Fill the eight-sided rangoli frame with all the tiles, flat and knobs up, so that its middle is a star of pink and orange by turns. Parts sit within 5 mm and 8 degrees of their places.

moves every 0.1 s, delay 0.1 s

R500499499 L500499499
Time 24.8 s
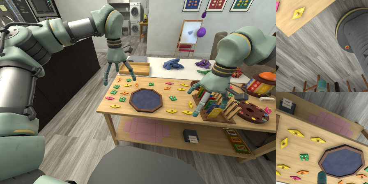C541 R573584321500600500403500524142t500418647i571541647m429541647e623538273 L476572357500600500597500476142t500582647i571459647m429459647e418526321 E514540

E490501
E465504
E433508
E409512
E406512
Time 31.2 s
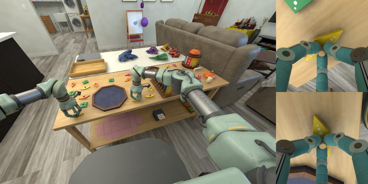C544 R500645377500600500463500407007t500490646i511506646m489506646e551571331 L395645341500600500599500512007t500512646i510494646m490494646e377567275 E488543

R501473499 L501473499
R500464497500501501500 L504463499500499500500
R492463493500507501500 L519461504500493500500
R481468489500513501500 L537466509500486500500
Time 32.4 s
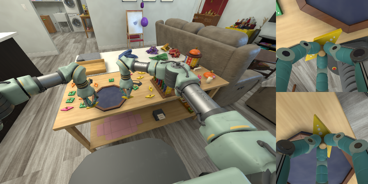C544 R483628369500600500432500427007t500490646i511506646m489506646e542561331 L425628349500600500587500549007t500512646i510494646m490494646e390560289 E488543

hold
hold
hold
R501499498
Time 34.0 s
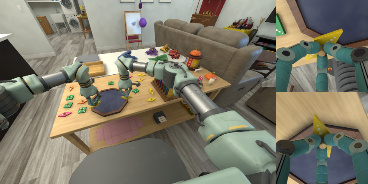C544 R481628369500600500428500430007t500490646i511506646m489506646e539562334 L429628351500600500584500554007t500512646i511494646m490494646e391560294 E488543

B553513488
B553513487
B552513488
B549513489
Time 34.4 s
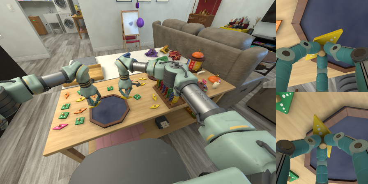C544 R481628369500600500428500431007t500490646i511506646m489506646e540561333 L429628351500600500584500554007t500512646i511494646m490494646e391560294 E488543

B545511490
B540510490
B533508492
B524506494
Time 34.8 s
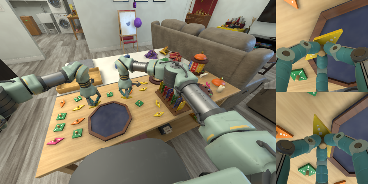C544 R481628368500600500428500431007t500490646i511506646m489506646e541561332 L429628350500600500584500554007t500512646i511494646m490494646e392560292 E488543

B515503497
hold
hold
hold
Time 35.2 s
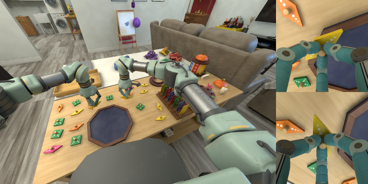C544 R481628368500600499428500430007t500490646i511506646m489506646e542561330 L429628350500600500584500554007t500512646i511494646m490494646e392560289 E488543

L501499499
hold
hold
hold
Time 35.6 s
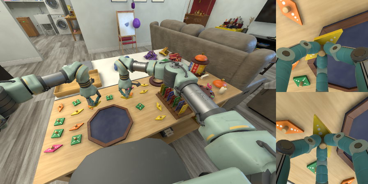C544 R481628368500600500428500431007t500490646i511506646m489506646e541561331 L429628351500600500584500554007t500512646i511494646m490494646e392560291 E488543

hold
hold
hold
hold
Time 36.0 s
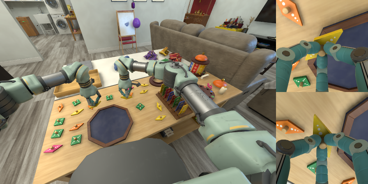C544 R481628368500600500428500431007t500490646i511506646m489506646e541561331 L429628350500600500584500554007t500512646i511494646m490494646e392560291 E488543

R501498490 L504498497
R500497478 L509498494
R500497462 L516498489
R500497451 L520498486
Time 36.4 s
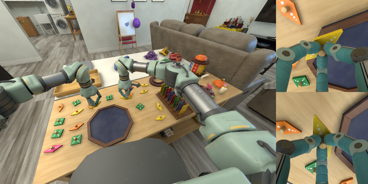C544 R481628366500600500428500431007t500490646i511506646m489506646e542561331 L430628350500600500584500554007t500512646i511494646m490494646e392560290 E488543

R500499450 L520499486
R500501457 L517500488
R500501471 L511500492
hold
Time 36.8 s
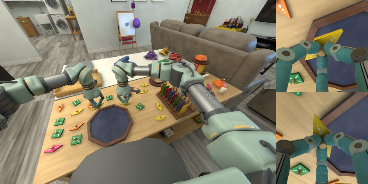C544 R480628353500600500428500431007t500490646i511506646m489506646e548561332 L435628346500600500584500554007t500512646i511494646m490494646e392560291 E488543

L503499497
hold
hold
hold
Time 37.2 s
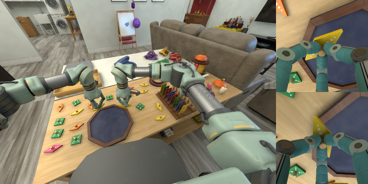C544 R480628349500600500428500431007t500490646i511506646m489506646e549562332 L437628345500600500584500554007t500512646i511494646m490494646e392560291 E488543

L501512499
L502524499499500500500
L502533499
L501533500
L501527499
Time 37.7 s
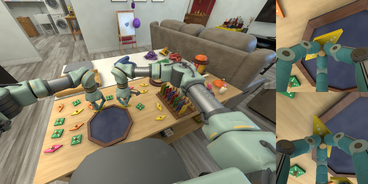C544 R480628349500600500428500431007t500490646i511506646m489506646e548562332 L437634345500600499584500554007t500512646i511494646m490494646e393564291 E488543

L501521499
L499513500
L498508501t500497499i495502498m505504497
L498504501t500499500i498501499m502501499
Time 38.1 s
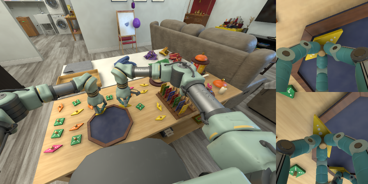C544 R480628349500600500428500431007t500490646i511506646m489506646e548562332 L437641345500600499584500554007t500512646i511494646m490494646e394569292 E488543

L499502501t500501500i501500500m499500500
L500501500t500502500i502499500m498499500
Li502499500m498499500
hold
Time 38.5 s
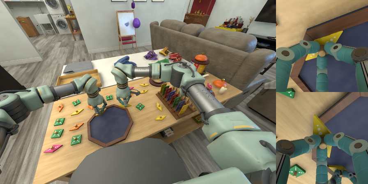C544 R480628349500600500428500431007t500490646i511506646m489506646e548562332 L436643346500600499584500554011t500513646i512494646m488494647e394569292 E488543

hold
Lt500501500i501499500m499499500
hold
L501497499t500501500
R497498500 L501492499t500501500
R493498501 L501485499t500503500i502498500m498498500
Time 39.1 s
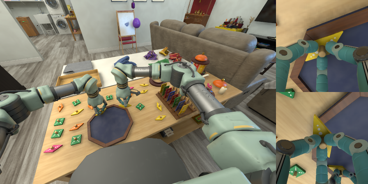C544 R480628349500600500428500431007t500490646i511506646m489506646e548562332 L436643346500600499584500554015t500515646i514493646m486492647e394570292 E488543

R486497502 L500473499
R480496503 L497464500m498499500
R476496503 L481466507502499501500
R474496504501500500500 L462474515503498502500
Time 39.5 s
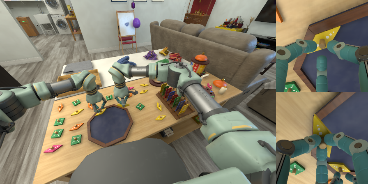C544 R477628350500600499428499431007t500490646i511506646m489506646e545562331 L436637346500600499584500554020t500518646i515491646m485491647e393566291 E488543

R474498504 L445484522504497502500
R474498504 L438490525505497502500
R474499504 L435493526505498502500
R475499504 L434495526505498502500
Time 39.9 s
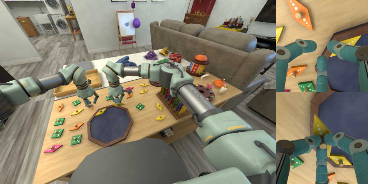C544 R468627352500600500428500431007t500490646i511506646m489506646e536561330 L421631353498600503583499556020t500518646i516491646m484491647e390561289 E488543

R475500504 L434497526505498503500
R476501504 L434499526506497503500
R479501503t500504498i492497496m509497495 L435501526506497503500
R483500502 L437502525506497502500
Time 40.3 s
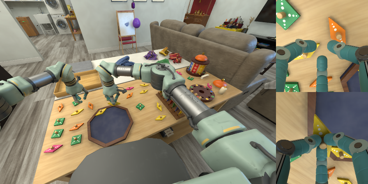C544 R461627353500600500428500431007t500490646i511506646m489506646e527561328 L403630360496600508582499558020t500518646i516491646m484491647e388561288 E488543

R490499501 L445502522505498502500
L457502517504498502500
L473501510
hold
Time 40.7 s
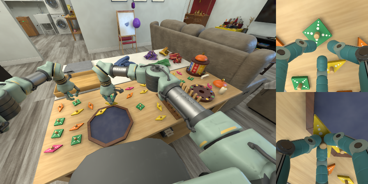C544 R457628354500600500428500431007t500490646i511506646m489506646e522562326 L383632369494599513580497560020t500518646i516491646m484491647e392563290 E488543

hold
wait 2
L501498498
R501501499 L501500498
R502513499 L501511499
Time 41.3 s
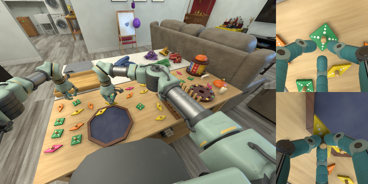C544 R456628354500600500428500431007t500490646i511506646m489506646e521562326 L381632370494599514580497560020t500518646i516491646m484491647e394564291 E488543

R502526500501500499500 L502523499
R502534500i491498496m509497496 L502531499
R502534500 L502533498t500496500i497502500m504502500
R502527499 L501526498i496503500
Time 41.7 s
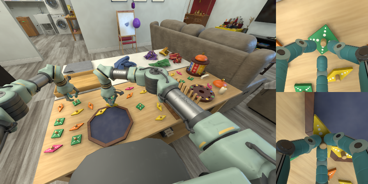C544 R456632354500600501428501430007t500490646i511506646m489506646e521566325 L381636370494599514580497560020t500518646i516491646m484491647e395568292 E488543

R502520499 L502518497t500495500m505502500
R502513500 L503509497t500495500i496503500m505503500
R501508502t500503499i493498497m507498497 L502504497t500495500i496502500m505503500
R501504502t500501500i498499499m502499499 L502501498t500500499i499500499m501501499
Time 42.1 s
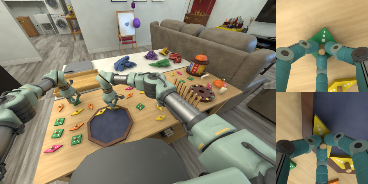C544 R457642354501600501428501431007t500490646i511506646m489506646e520570325 L381645370494599514580497560010t500513647i512493647m489493647e397572293 E488543

R501502501t500499500i501500500m499500500 Lt500497498i494503497m505503497
Rt500498500i502501500m498501500 Lt500494497i492505495m508505495
Rt500497500i502502500m497502500 Lt500496498i495503497m505503497
Rt500497500 Li495503497m505503497
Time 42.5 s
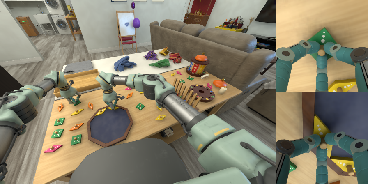C544 R457643355501600501428501430010t500489646i513507647m488507647e519571324 L381645370494599514580497560008t500512646i511494646m490494647e398573293 E488543

Rm499500500 Li494503497
Rt500498500
Lm506503497
R501498499 L501497497
R501493499 L501492497
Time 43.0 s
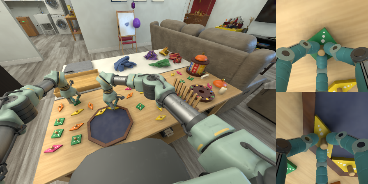C544 R457643355501600501428501431015t500485647i514508647m486507647e519572324 L381645370494599514580497560008t500512646i511494646m490494646e398573293 E488543

R501486499t500498500i502501500m498501500 L501485497t500496498
R501473499t500497500m498502500 L502472498i493503497
R505464499 L505462497
R523465500500501499500 L519461492500498500500
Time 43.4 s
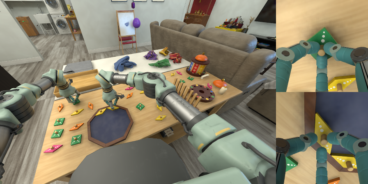C544 R457639355501600501428501431019t500483647i515509647m485508646e519570324 L381641370494599514580497560008t500512646i511494646m490494646e396571293 E488543

R544473500500503498500 L534466486500495500500i493504496m507504496
R563483502501504497500 L549477480499492499500
R573489503501505497500 L557484478499490499500t500495498e488493491
R576492503501505496500 L560489477499490499500
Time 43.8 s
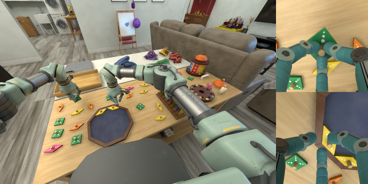C544 R466631356502600502427503432021t500482647i516509647m484509647e530563329 L388632368493599514578497563008t500512646i511494646m490494646e391563289 E488543

R576493503501505496500 L561491477499490499500
R575494502501505496500 L560491477499490499500
R574496502501505496500 L560492477499490499500
R575498502501505496500 L561493477499490499500
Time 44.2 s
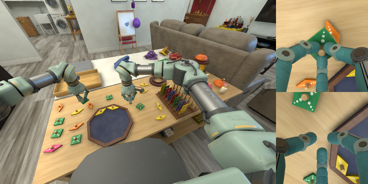C544 R488629357506600503423507436021t500482647i516509647m484509647e551559332 L406629361493599512570497571007t500512646i511494646m490494646e388561287 E488543

R575499503501505496500 L561494478499490500500
R575501503501505496500 L561495478499490500500
R575502503501505496500 L561496478499490500500
R575503503502505495500 L561497477499490499500
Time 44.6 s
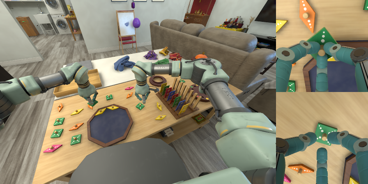C544 R514629358511599504420511441021t500482647i516509647m484509647e570558330 L426627353492599510561497579007t500512646i511494646m490494646e390560289 E488543

R572504502502505496500 L559498478499490499500
R563504502502504496500 L551499480499491499500
R550503501501504497500 L541499484500493500500
R532502500 L526499489500495500500
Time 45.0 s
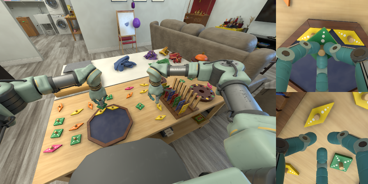C544 R535630359515599505418515445021t500482647i516509647m484509647e586557326 L443627347491599508553498585007t500512646i511494646m490494646e396560294 E488543

hold
R506499499
hold
hold
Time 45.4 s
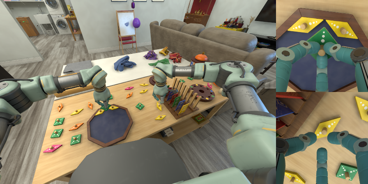C544 R541631360516599505417516447021t500482647i516509647m484509647e592557323 L448627345491599508550498586007t500512646i511494646m490494646e399561296 E488543

L500499499
Lm507503497
R499499499
L499499499
hold
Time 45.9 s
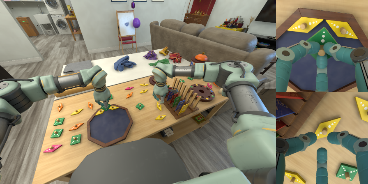C544 R541631360516599505417516447021t500482647i516509647m484509647e592557323 L448627345491599508550498586008t500511646i511494646m490494646e399561296 E488543

R499498499
R499498499 L499499499
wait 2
R500512500 L499512499499500499500
R500524500 L499525499498500498500
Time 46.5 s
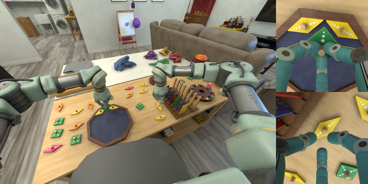C544 R541631360516599505417516447021t500482647i516509647m484509647e591557324 L448627345491599508550498586008t500511646i511494646m490494646e399561296 E488543

R500534500 L500534498
R500534500t500504500i496498500m503498500 L500534499499500498500
R500527499t500505500i495497500m504498500 L500527499
R500519499t500505500m504498500 L500521499
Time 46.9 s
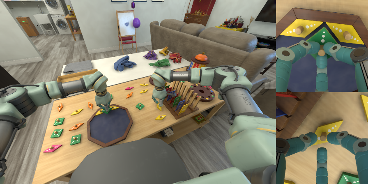C544 R541639360516599505417516447019t500483647i515509647m485509647e591562324 L448636345493600506550498586008t500511646i511494646m490494646e400566296 E488543

Rt500505500i495497500m504497500 L499513501
R499505499t500505500i495497500m504497500 L499508503t500497498i495503497m506502497
Rt500501500i499499500m501500500 L498504503t500499499i498501499m502501499
Rt500503498i495497497m505498497 L499502502t500501500i501500500m499500500
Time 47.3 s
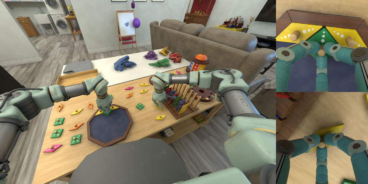C544 R541644360516599505417517447009t500488648i511506648m488506647e590565324 L448641346493600506550498587008t500512646i511494646m490494646e400570296 E488543

R500500499t500506496i491495494m508496495 Lt500502500i502499500m498499500
L500499500t500503500i502499500m498499500
Ri492496495 L500494499t500502500
R500498499 L500486499t500503500i502499500m497498500
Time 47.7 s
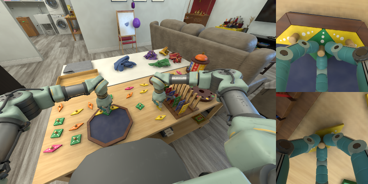C544 R541645360516599505417516447008t500488646i510505647m489506646e590565324 L448642347493600506550498587013t500514646i513493646m487493647e400571296 E488543

R500493498 L500473499i502499500m498499500
R500485498 L497464499t500502500i502499500m497499500
R500473499 L483466499499505500500t500502501
R496463498500499500500 L467475499499510500500
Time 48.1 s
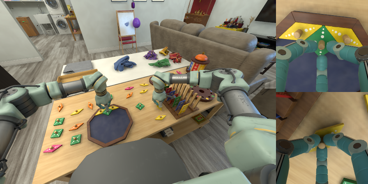C544 R541644360516599505417516447008t500489646i510505646m489506646e590565324 L448636347493600506550498587018t500517646i515492646m485491647e400567296 E488543

R478462494500494500500 L452486499498514499500i501499500
R456466490499489501500 L446491500498516499500
R436475485499484501500 L443494500497517499500e474497480
R426482483499482501500 L443495500497517499500
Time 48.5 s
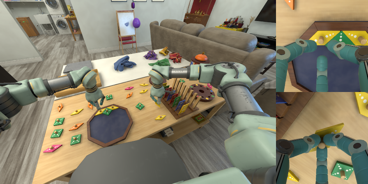C544 R534632359515599506420516441008t500489646i510505646m489506646e588559325 L434630347495600505562499579020t500518647i516491646m484491647e393562292 E488543

R422487482499481501500 L443497500497517499500
R421490482499481501500 L443498500497517498500
R421492481499480502500 L444499500498517498500
R421493481500480502500 L444500500498517499500
